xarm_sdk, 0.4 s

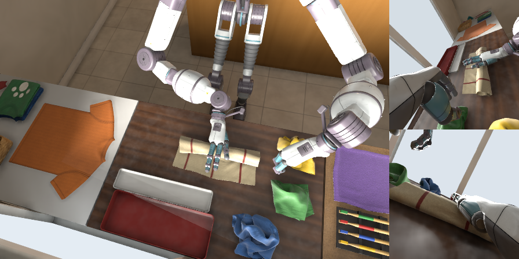R 715 55 754, 53 12 -84, 85 -7 52, 35, tips 73 128 92, 37 177 119, 6 190 126. L 751 312 943, 0 1 -100, -58 81 1, 30, tips 22 -33 153, 30 -84 155, 6 -83 155. Base. Camera 1102 118 1812, -42 -17 -89, -26 96 -7
right.set_servo_cartesian([714.9, 55.3, 753.9, 148.2, -8.0, 90.4])
right.set_gripper_position(253)
right.move_thumb(72.5, 127.7, 92.1)
right.move_index(37.3, 177.4, 119.2)
right.move_middle(5.9, 189.7, 125.7)
left.set_servo_cartesian([750.5, 312.5, 943.2, 179.6, 0.5, -144.3])
left.set_gripper_position(216)
left.move_thumb(21.5, -32.6, 153.1)
left.move_index(29.8, -83.5, 154.5)
left.move_middle(6.0, -83.0, 154.6)
base.move(0.0, 0.0, 0.0)

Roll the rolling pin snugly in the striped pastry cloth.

right.set_servo_cartesian([721.9, 54.4, 747.9, 148.4, -7.5, 90.3])
right.set_gripper_position(255)
right.move_thumb(69.9, 127.7, 94.0)
right.move_index(37.3, 177.6, 119.4)
right.move_middle(5.9, 189.0, 125.6)
left.set_servo_cartesian([751.6, 312.5, 942.7, 179.6, 0.4, -144.3])
left.set_gripper_position(218)
left.move_thumb(21.4, -32.3, 153.1)
left.move_index(29.9, -83.4, 154.5)
left.move_middle(6.0, -82.9, 154.6)
base.move(0.2, 0.0, 0.0)
